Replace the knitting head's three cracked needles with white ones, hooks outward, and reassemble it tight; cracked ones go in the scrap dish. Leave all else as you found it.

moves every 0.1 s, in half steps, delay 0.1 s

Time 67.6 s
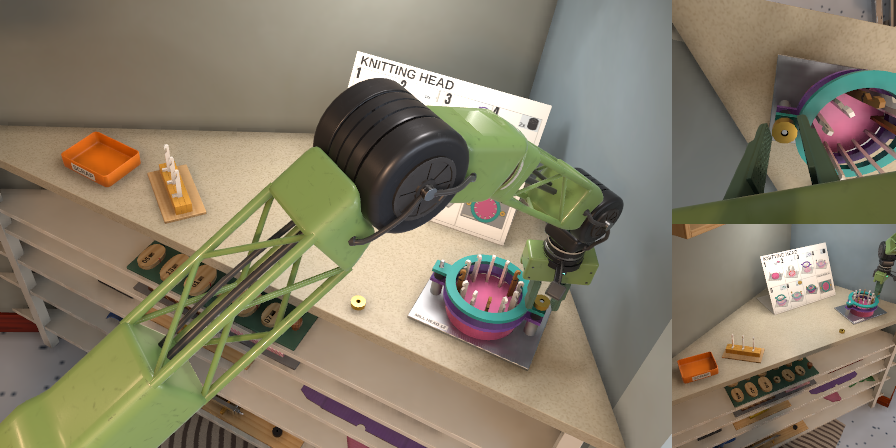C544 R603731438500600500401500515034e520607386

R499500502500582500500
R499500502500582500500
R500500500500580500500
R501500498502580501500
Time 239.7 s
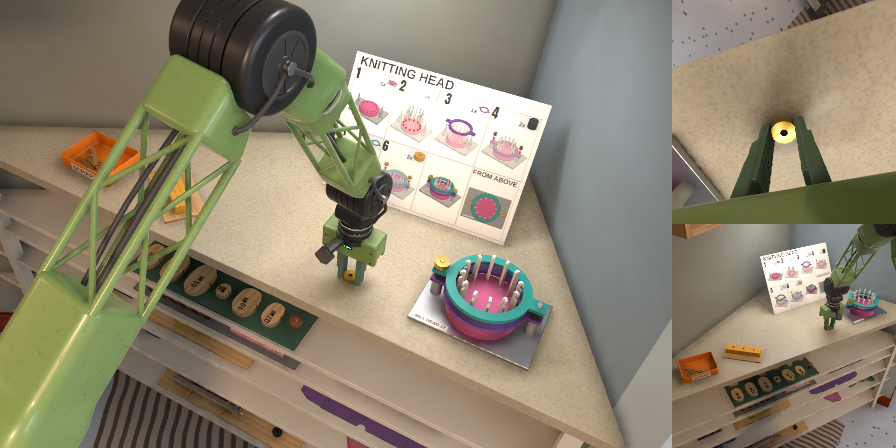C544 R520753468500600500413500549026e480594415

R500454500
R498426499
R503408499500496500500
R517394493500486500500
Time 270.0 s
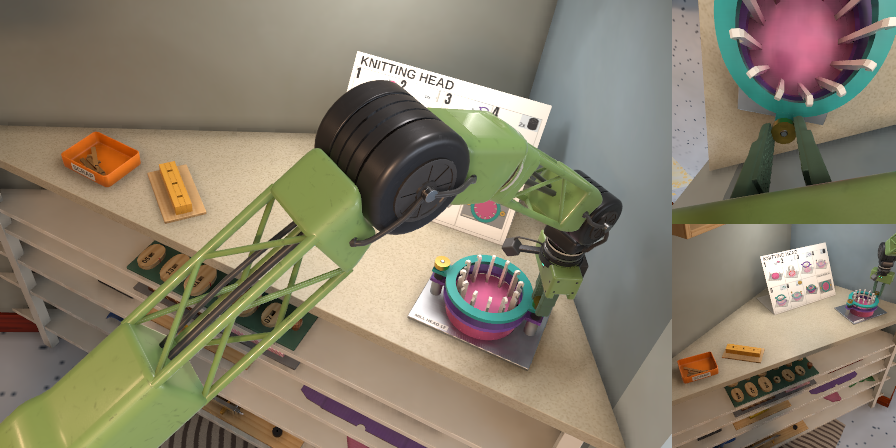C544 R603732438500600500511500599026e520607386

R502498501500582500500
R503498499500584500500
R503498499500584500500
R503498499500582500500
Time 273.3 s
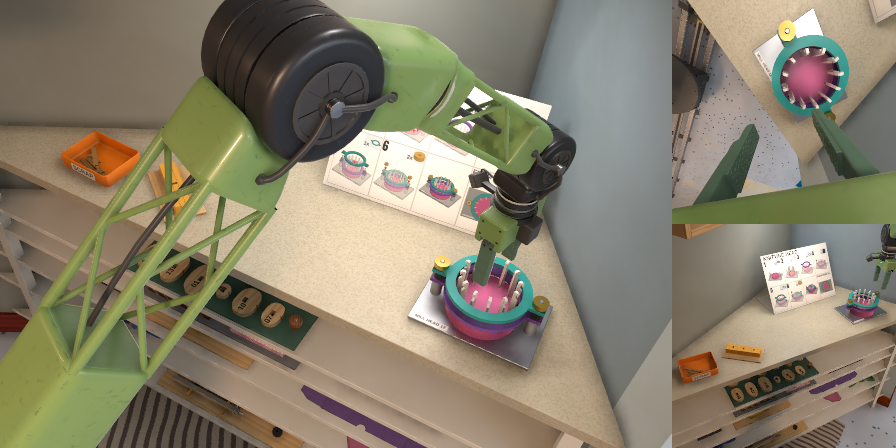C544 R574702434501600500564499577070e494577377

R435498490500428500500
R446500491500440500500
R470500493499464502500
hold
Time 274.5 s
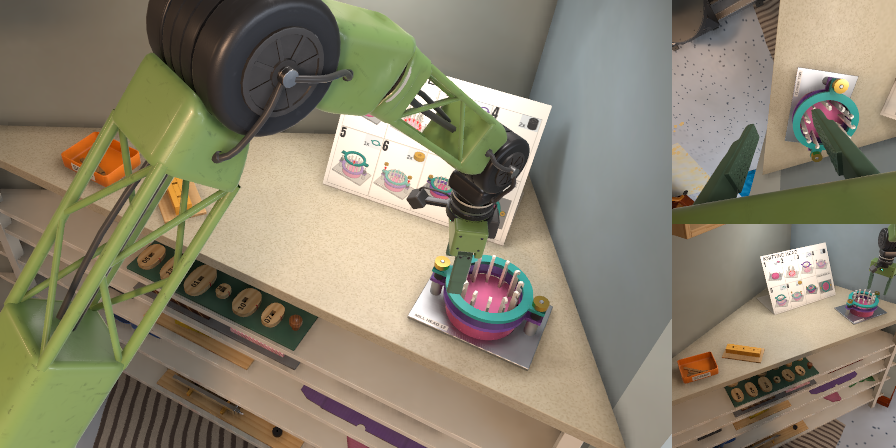C544 R559702431500600500509500600070e485570375

hold
hold
hold
hold
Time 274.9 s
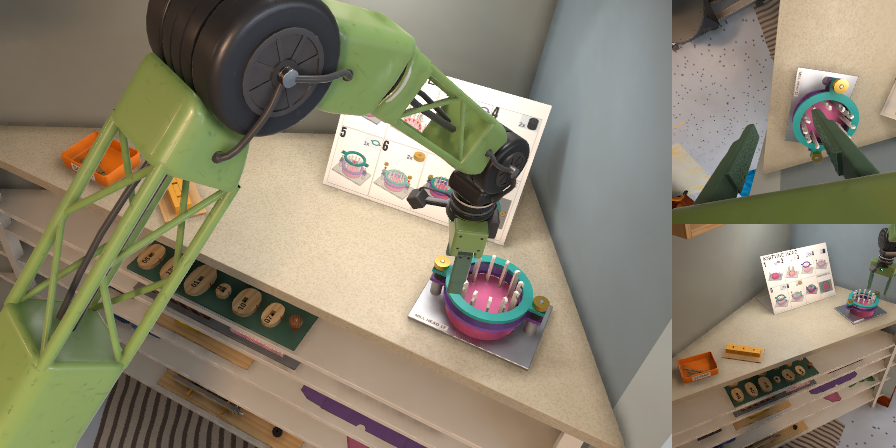C544 R559702431500600500509500600070e485570375

done
